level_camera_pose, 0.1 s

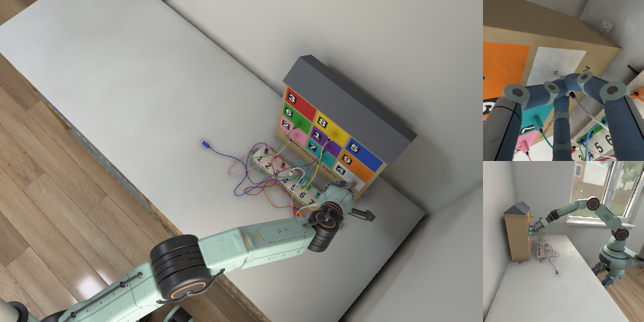R 310 1146 394, 47 60 65, -50 78 -37, 1, tips 0 -3 143, 10 3 145, -11 3 145. Base. Camera 1284, 1 92 38, 100 -1 0
R577787349547560565450578463001t500500500i500500500m500500500 B500500500

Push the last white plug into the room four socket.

R578786349547560565450578464005t500510494i479490486m521491486
